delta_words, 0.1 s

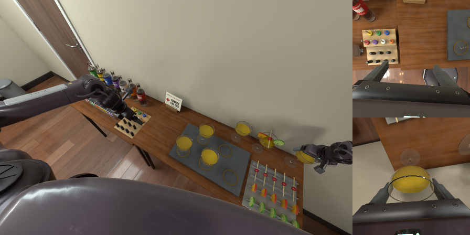R 719 700 244, 22 93 30, -80 0 59, 94. L -237 577 413, 19 96 23, 78 0 -62, 110. Base. Camera 819, 0 81 58, 100 0 0

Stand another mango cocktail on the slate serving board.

R up 10 tipaway 0 close 6 L right 0 B500500500
